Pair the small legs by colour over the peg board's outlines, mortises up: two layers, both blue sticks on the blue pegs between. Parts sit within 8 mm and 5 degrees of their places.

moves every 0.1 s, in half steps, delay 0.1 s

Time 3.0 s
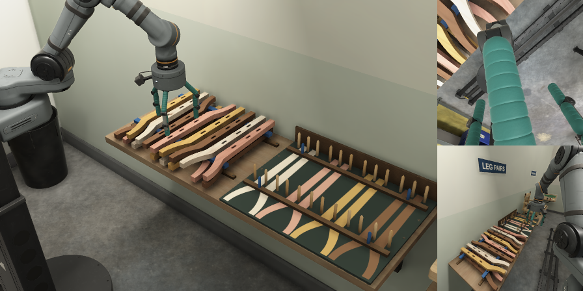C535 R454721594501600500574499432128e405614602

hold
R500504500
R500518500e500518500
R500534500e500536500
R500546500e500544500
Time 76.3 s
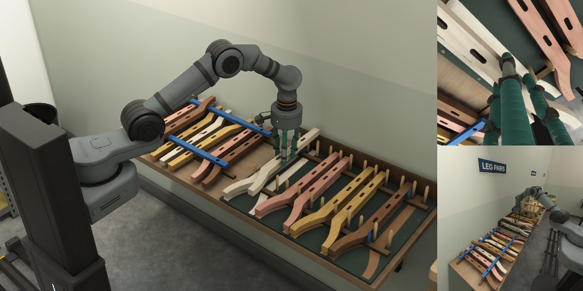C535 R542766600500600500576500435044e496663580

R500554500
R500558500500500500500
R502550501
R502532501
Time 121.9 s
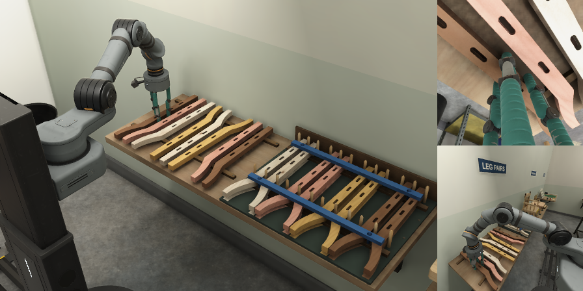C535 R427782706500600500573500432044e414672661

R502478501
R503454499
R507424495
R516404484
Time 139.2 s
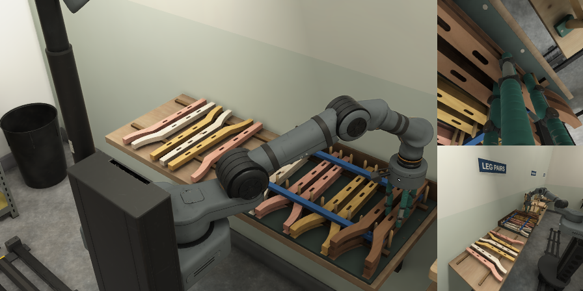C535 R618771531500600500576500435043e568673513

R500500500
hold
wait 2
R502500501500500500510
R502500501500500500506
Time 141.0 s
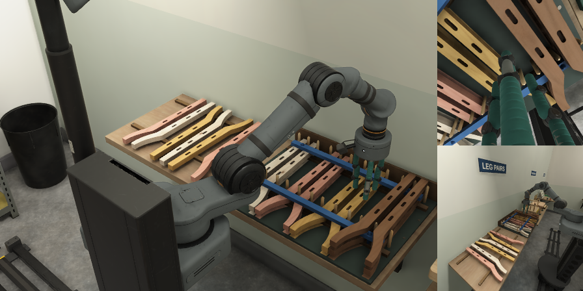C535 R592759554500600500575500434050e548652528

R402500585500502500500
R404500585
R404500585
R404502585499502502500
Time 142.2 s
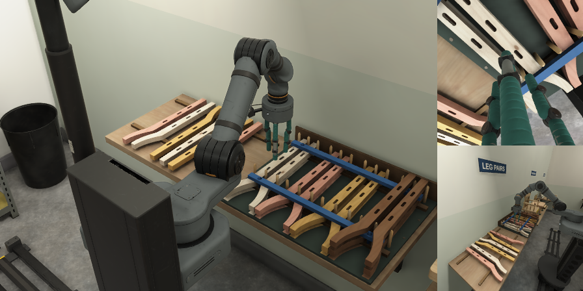C535 R533759606500600500573500432050e513652561

hold
hold
B500502500
B500508500
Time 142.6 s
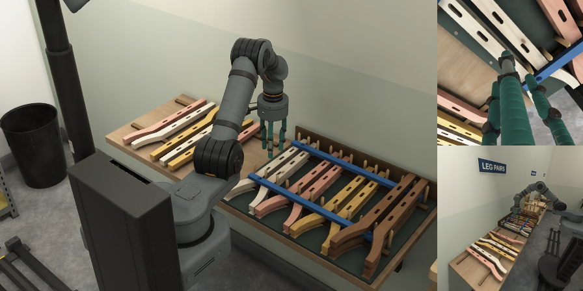C535 R531759607500600501573501432050e512652562

B500518500
B500530500
B500540500
B499549500
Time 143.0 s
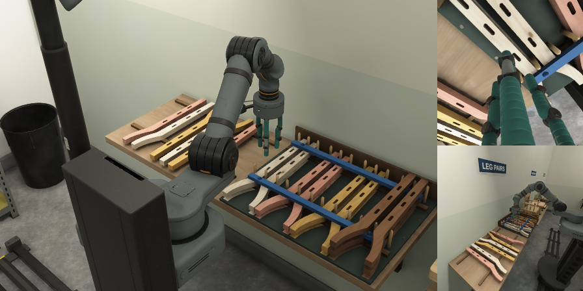C535 R525759613499600501573501432050e504652570

B499556500
B500561500
B500564500
B500566500
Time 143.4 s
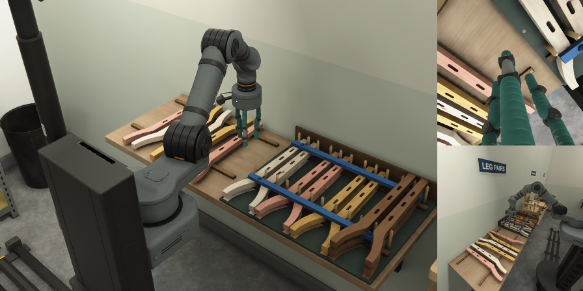C535 R506759630499600501573501432050e485652587

R500500500 B499566500
B499563500
B500559500
B500554500
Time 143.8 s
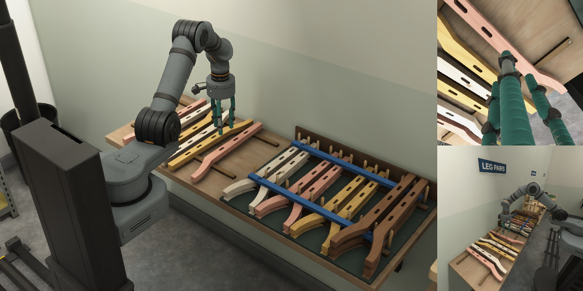C535 R485759649500600501573501432050e464652607

B500547500
B499538500
B499528500
B500517500
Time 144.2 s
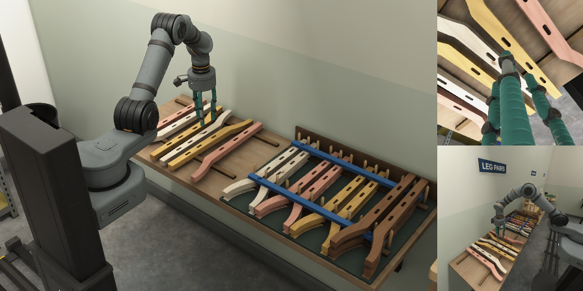C535 R471759663500600500573500432050e451652618

B500507500
hold
hold
hold
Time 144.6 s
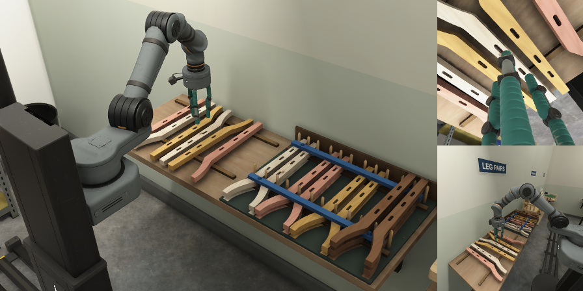C535 R469759664500600501573501432050e450652619

hold
hold
hold
hold
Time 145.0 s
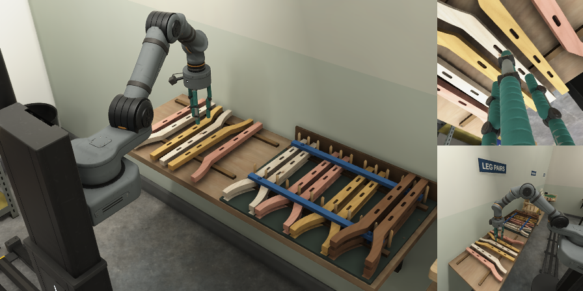C535 R469759664499600501573501432050e450652619

R500520500
R500544500498500499500
R501570498
R503582499
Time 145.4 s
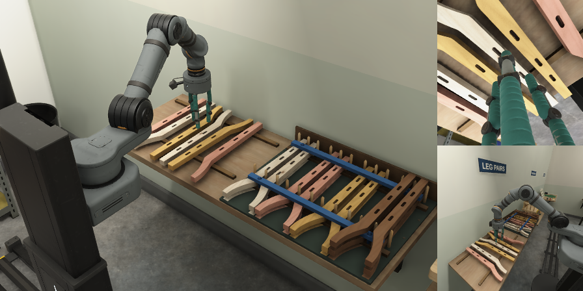C535 R469768664500600500573500432050e451657623

R501572498
R500550500
R500534500
R500526500
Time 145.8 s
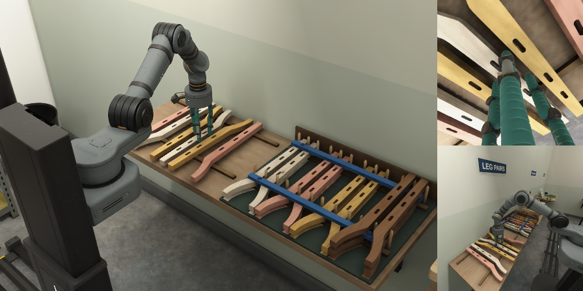C535 R469780664500600500573500432050e453665626

R500516500
hold
hold
R500498500500500500483
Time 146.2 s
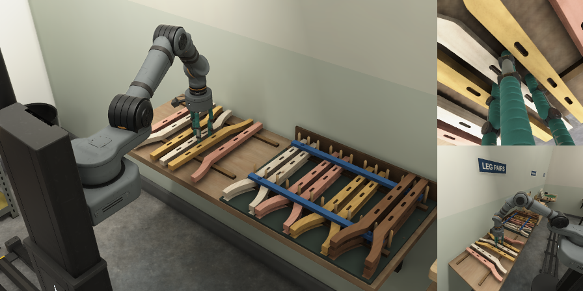C535 R469782664500600500573500432050e453666627

hold
R500500500
hold
hold
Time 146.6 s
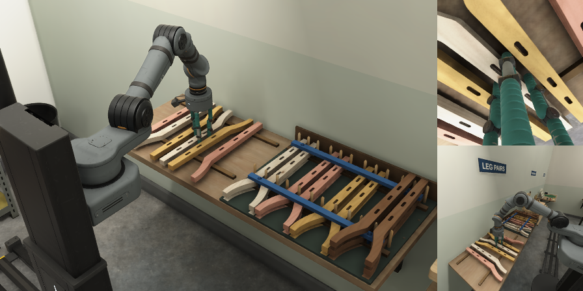C535 R469782664500600500573500432044e453666627

hold
hold
hold
R500478500
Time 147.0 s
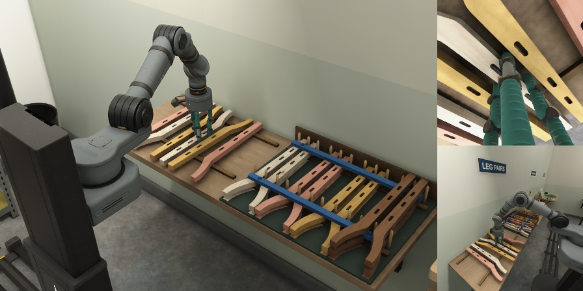C535 R469782664500600500573500432044e453666627

R503450499
R507416495500508500500
R518396484500522500500
R539410466500548500500
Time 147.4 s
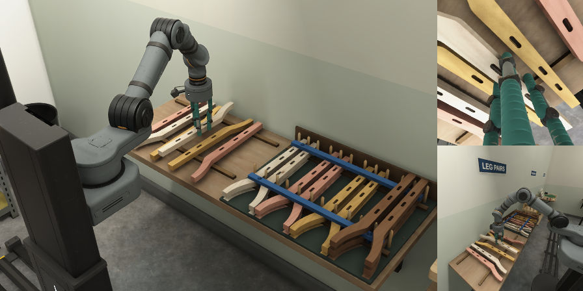C535 R471766663500600500568500427043e452655621

R557440449499572502500
R568472441499584502500
R569492440498586499500
R568500441498584499500
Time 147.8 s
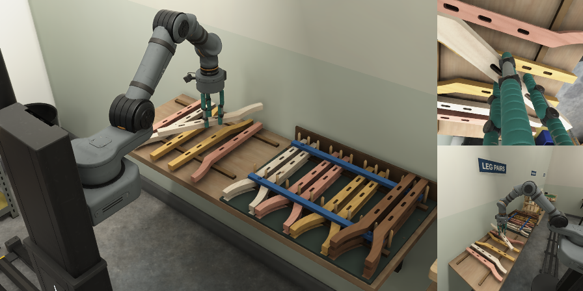C535 R485758651500600500515500401043e459649611

R565500442498584499500
R568500441500586500500
R568500441500586500500
R568498441498584499500
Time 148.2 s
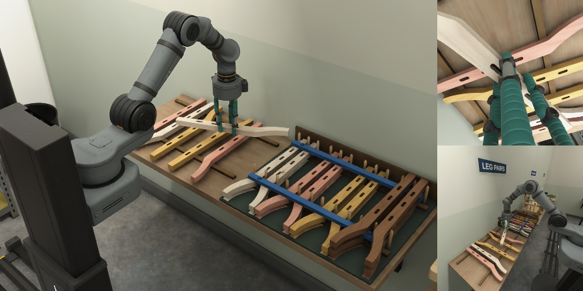C535 R499758638499600501451500413043e468649604

R565498442498584499500
R565500442499584497500
R568500441499584497500
R568500441498584499500
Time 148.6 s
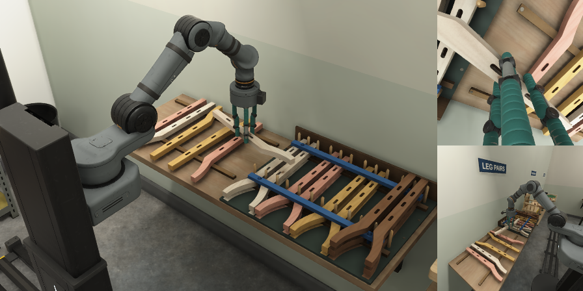C535 R514758625500600500409500459043e475650597

R567500443498584499500
R567500443498584499500
R567498443499584497500
R565502442501584498500
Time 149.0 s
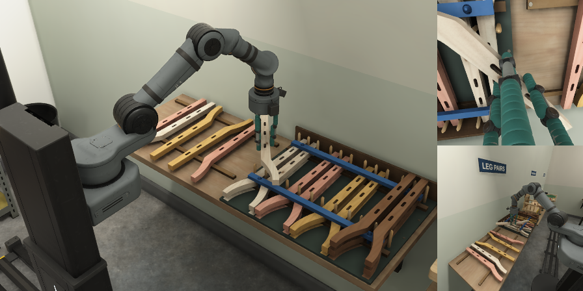C535 R529758612500600500403500523043e484654590

R562504445500578500500
R548512458498560499500
R532516474498540499500
R516510488499520497500
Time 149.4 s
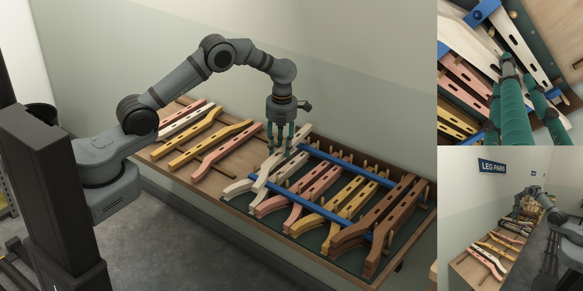C535 R540761603499600500424499565043e491660584

hold
R498498499500500500500
hold
hold
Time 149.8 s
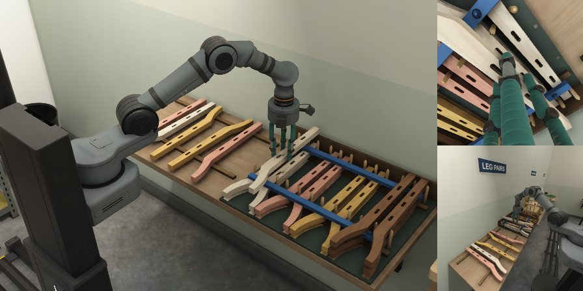C535 R540761602500600500426500567043e491661584

R500516504
R499530506
R499538506
R499536502
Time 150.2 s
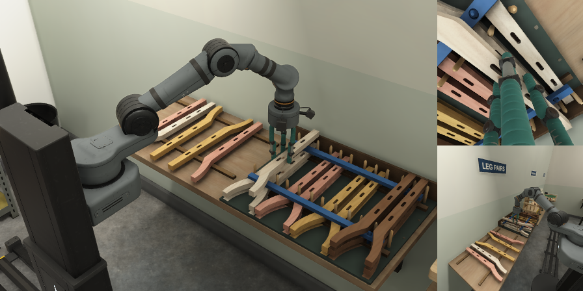C535 R540766603499600500425500567043e493664585

R500530500
R500522500
R500512500
hold
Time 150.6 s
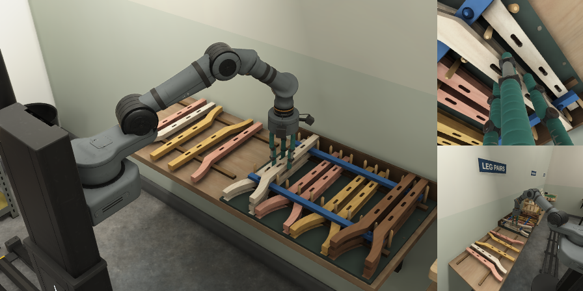C535 R540771603501600500425500567043e493666585

hold
R502500501500500500500
hold
hold
hold
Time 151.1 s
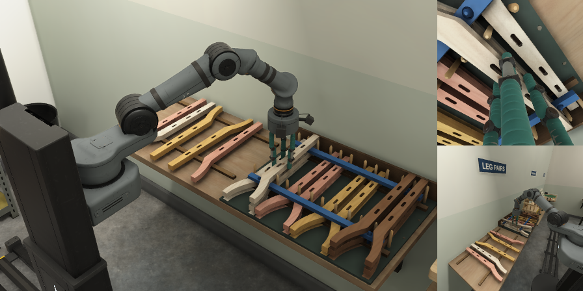C535 R541771603501600500425501567043e493666585

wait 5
R500500500500500500510
R500500500500500500508
hold
hold
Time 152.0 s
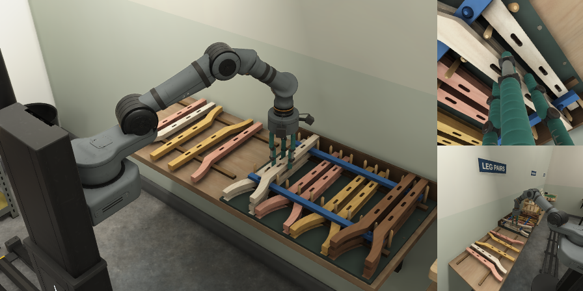C535 R541771603501600500425501567052e493666585

R498490499499500502500
R498472499498502504500
R484456512498486504505
R458446536501460503500
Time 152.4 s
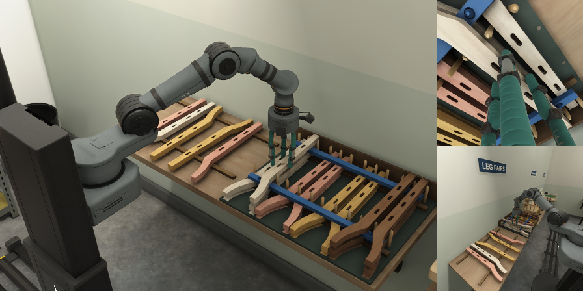C535 R540767603499600499425500566052e492663586

R431456560502438501500
R417476573500424500500
R414492579500418500500
R414498579501416503500
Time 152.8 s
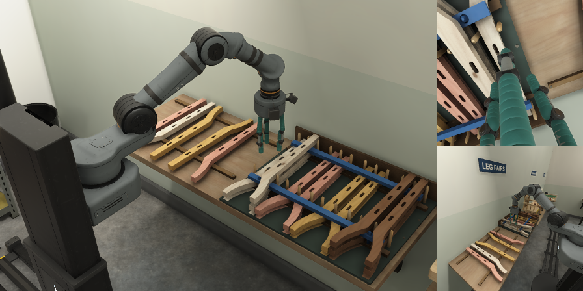C535 R525759617500600500403500523057e480654594

R413500576501416503500
R412500578502416501500
R412500578502416501500
R412500578501416503500
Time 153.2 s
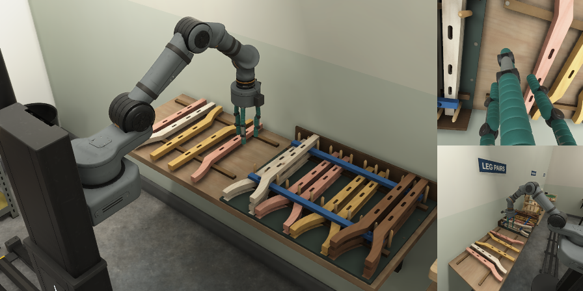C535 R506759634500600500408500460057e469651604

R414500579501416503500
R414500579502416501500
R412500579502416501500
R412498578502418501500
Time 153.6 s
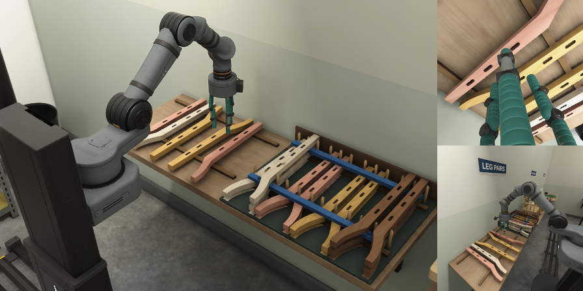C535 R487759651499600499451499413057e457651615

R414500579501418503500
R414500579501416503500
R414500579502416501500
R412500578504416502500
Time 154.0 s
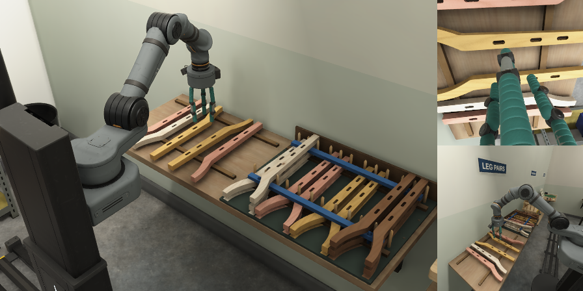C535 R468759669499600499512499401057e446656625

R413512576504418502500
R420530573502422501500
R437544557502440501500
R465550531502466501500
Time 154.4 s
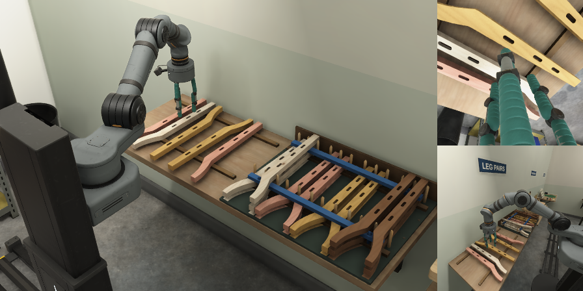C535 R449763685499600499566500425057e436666635

R489538512502486501500
R501516503
hold
R500500500
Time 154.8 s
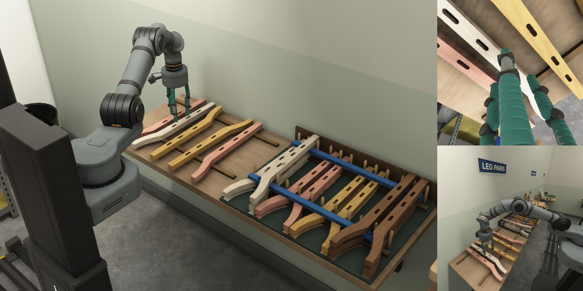C535 R447769687499600499574500432057e435670636

hold
R500510500
R499530502503500499500
R499542502
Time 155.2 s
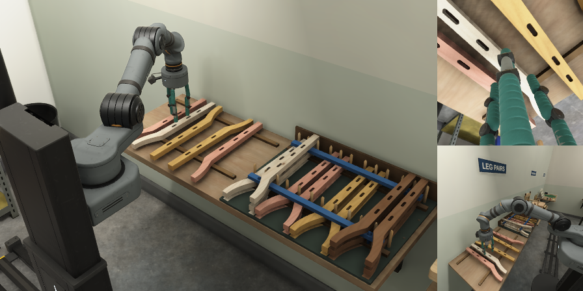C535 R446771687499600500573500432057e435671637

R498544499
R500538500
R500532500
R500522500
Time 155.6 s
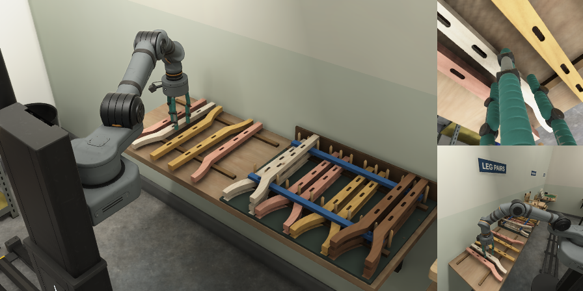C535 R446780688499600500574501432057e436676638

hold
R500502500
hold
R500500500500500500476
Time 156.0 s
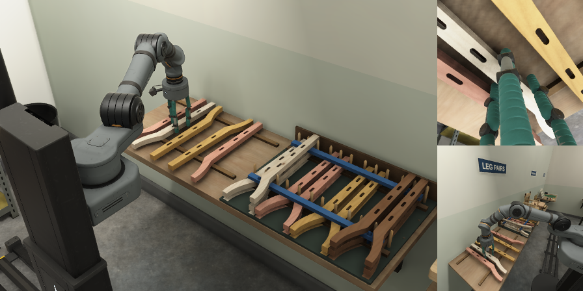C535 R446782688499600501573501432057e436677639

hold
hold
hold
hold
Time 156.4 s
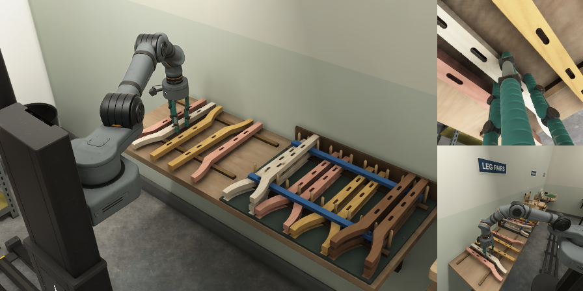C535 R446782688499600501574501432045e436677639

hold
hold
hold
hold
